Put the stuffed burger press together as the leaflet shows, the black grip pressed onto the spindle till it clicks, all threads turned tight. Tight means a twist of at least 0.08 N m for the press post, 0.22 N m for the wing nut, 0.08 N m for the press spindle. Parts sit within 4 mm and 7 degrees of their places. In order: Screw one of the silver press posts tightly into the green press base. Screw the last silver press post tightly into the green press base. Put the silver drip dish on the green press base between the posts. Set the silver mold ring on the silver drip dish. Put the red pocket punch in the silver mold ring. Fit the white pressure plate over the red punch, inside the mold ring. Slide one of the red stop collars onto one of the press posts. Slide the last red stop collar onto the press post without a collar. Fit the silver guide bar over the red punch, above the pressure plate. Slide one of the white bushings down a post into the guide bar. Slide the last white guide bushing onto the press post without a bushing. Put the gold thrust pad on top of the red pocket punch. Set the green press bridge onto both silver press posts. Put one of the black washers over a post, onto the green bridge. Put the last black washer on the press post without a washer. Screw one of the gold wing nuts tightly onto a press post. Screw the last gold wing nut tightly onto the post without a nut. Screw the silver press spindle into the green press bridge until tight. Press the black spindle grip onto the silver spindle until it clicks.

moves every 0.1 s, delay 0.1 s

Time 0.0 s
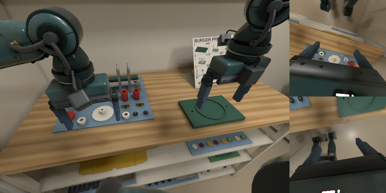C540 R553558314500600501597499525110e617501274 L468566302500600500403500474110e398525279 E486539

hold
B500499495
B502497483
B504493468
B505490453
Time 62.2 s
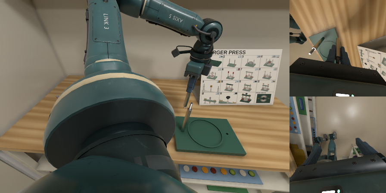C540 R590558182501600499531499405110e554501116 L550575349499600501560500580015e476499348 E572539

L543500475500514499500
L544500474500515499500
L544501474500515500500e547497491
L544504474500515500500e545508496
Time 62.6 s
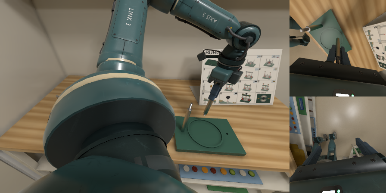C540 R590558182501600499531499405110e554501116 L569575338500600501576500565015e496495346 E572539

L543509475500514499500e543517499
L539517478500512499500e540517497
L532523481500511499500e536520498
L520521489500507499500e523517500
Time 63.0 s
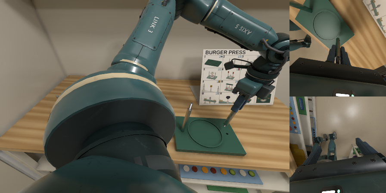C540 R590558182501600500531499405110e554501116 L586582327500600501588500548015e516500344 E572539

L508516496
L502507500
L500501501500500500500
hold
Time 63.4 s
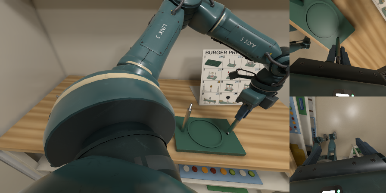C540 R590558182501600500531499405110e554501116 L590588325500600500590499545015e523505344 E572539

hold
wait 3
L500501500
L500503501
L500503501
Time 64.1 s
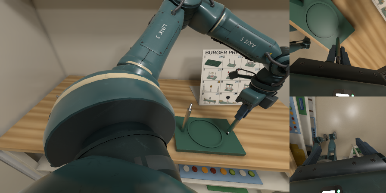C540 R590558182501600500531499405110e554501116 L590588325500600500590500545015e523505344 E572539

L500503500
L500503500
L500503500
L500503500
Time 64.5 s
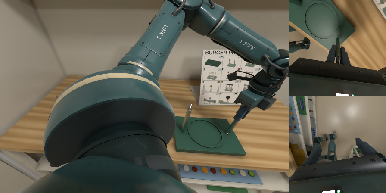C540 R590558182501600500531499405110e554501116 L590590326500600500589500545015e523506344 E572539

L499504500
L499504500
L500503500
hold
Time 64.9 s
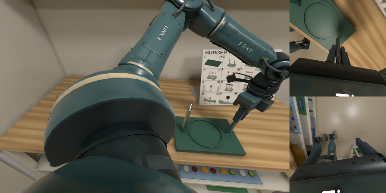C540 R590558182501600500531499405110e554501116 L590591326500600500590500545016e524506344 E572539

hold
hold
L500501500500523500500
L500501500500547500500e497510507
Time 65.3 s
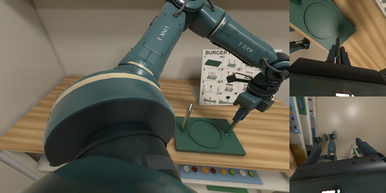C540 R590558182501600500531499405110e554501116 L590591326500600500591500541015e524507345 E572539

L500501500500555500500
L500501500500555500500
L500501500500555499500e496510507
L500501500500554499500
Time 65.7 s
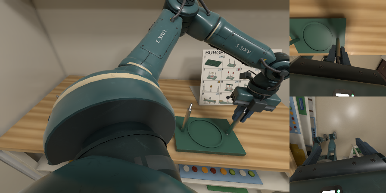C540 R590558182501600500531499405110e554501116 L590591325500600500592500460015e523510347 E572539

L500501500500554500500
L500501500500555500500e498510505
L500501500500555499500e498506503
L500501500500554499500
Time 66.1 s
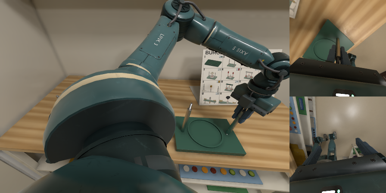C540 R590558182501600500531499405110e554501116 L590591325500600500532500405015e522514349 E572539

L500501500500555500500
L500501500499555500500e500499500
L500501500499555500500
L500501500499555500500
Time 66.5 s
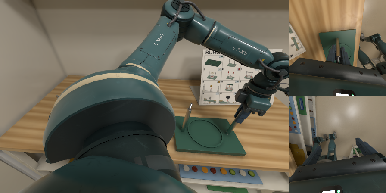C540 R590558182501600500531499405110e554501116 L590591326500600500452500412015e522514349 E572539

L500501500499555500500e500500500
L500501500499555500500
L500500500499555500500
L500500500499555500500
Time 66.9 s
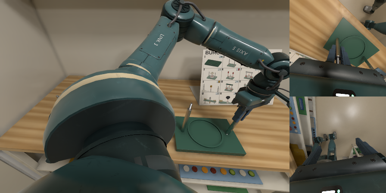C540 R590558182501600500531499405110e554501116 L590591326500600500403500478015e522514349 E572539

L500500499500555500500e501497498
L500500500500555500500
L500500500500555500500
L500500500500554500500e502497498
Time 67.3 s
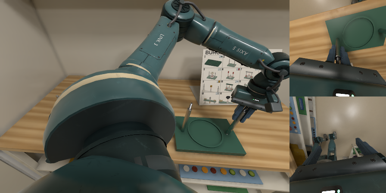C540 R590558182501600500531499405110e554501116 L590591326500600500418500557015e522514349 E572539

L500500500500555501500
L500500500500551500500
L499500500500531500500
L500500500500511501500
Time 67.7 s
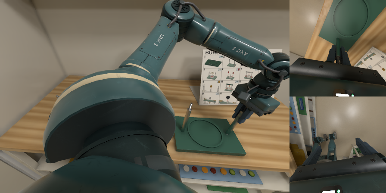C540 R590558182501600500531499405110e554501116 L590592325500600500480500598015e522515349 E572539

hold
hold
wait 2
L499501500500499500511
L499501500500495500500
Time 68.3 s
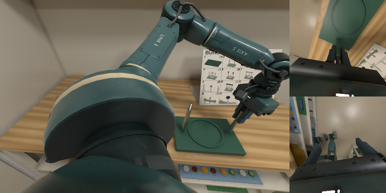C540 R590558182501600500531499405110e554501116 L590592325500600500485500599015e522515349 E572539

L500501500500476501500
L501500500500455500500e502496497
L500499500500445500500
L499500500500443500500
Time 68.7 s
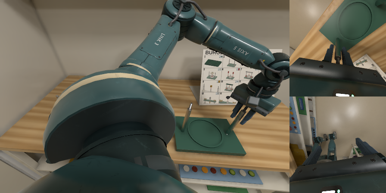C540 R590558182501600500531499405110e554501116 L590592326500600500441500581026e522513349 E572539

L500500500500443500500
L500500499500443500500e502493496
L501499500500444500500
L500500500500443500500
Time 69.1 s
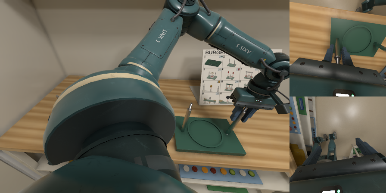C540 R590558182501600500531499405110e554501116 L590592325500600499400500507026e523510347 E572539

L500500500500443500500
L500500499500443500500
L500500500500442500500e500498499
L500500500500442500500
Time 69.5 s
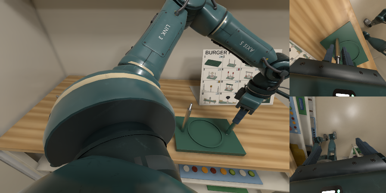C540 R590558182501600500531499405110e554501116 L590592326500600499430500428026e524505343 E572539

L500501501500443500500e499501501
L500500500500443500500e499502502
L500500500500443500500e499502502
L500500500500443500500e500499499
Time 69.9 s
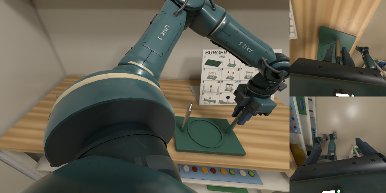C540 R590558182501600500531499405110e554501116 L590592326501600499511499401026e524506344 E572539

L500500500500443500500e500500500
L500499500500443500500e500499499
L500500500500443500500e501501500
L500500500500443500500e501502501
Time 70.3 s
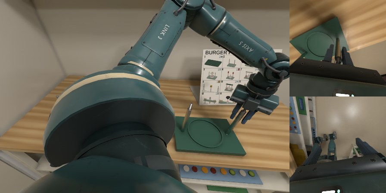C540 R590558182501600500531499405110e554501116 L590592326501600500583499444026e524505344 E572539

L500500500500442500500e501500500
L500500500500442500500e501500499
L500500500500443500500e501500499
L500500500500447500474
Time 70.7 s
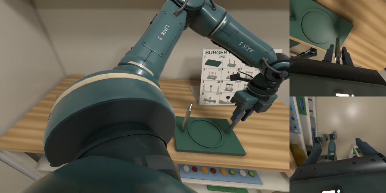C540 R590558182501600500531499405110e554501116 L590592326501600501596499527026e524505344 E572539

L500500500500467500500
L500500500500489500500
hold
L500500500500504500500
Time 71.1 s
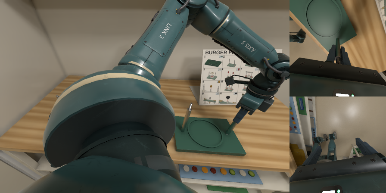C540 R590558182501600500531499405110e554501116 L590592326500600501578500563016e525504342 E572539

L500500500500524500500
L500500500500546500500e496511509
L500500500500556500500
L500500500500556500500
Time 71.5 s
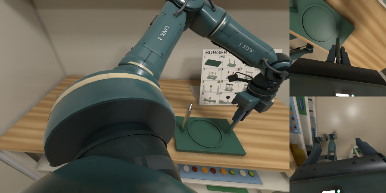C540 R590558182501600500531499405110e554501116 L590592326500600501598500520016e524506344 E572539

L500500500500556500500e496511508
L500500500500558500500
L500500500500558500500
L500500500500557500500e497509506
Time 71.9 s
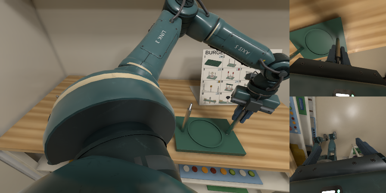C540 R590558182501600500531499405110e554501116 L590592325501600500578500438016e523511347 E572539

L499500500500556500500
L499500500500557500500
L500500500500557500500
L500500500500557500500
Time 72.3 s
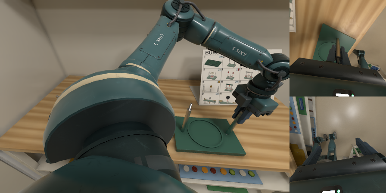C540 R590558182501600500531499405110e554501116 L590592325501600500503500400016e522514349 E572539

L500500500500557500500
L500500500500558500500e501497498
L500500500500557500500
L500500500500556500500
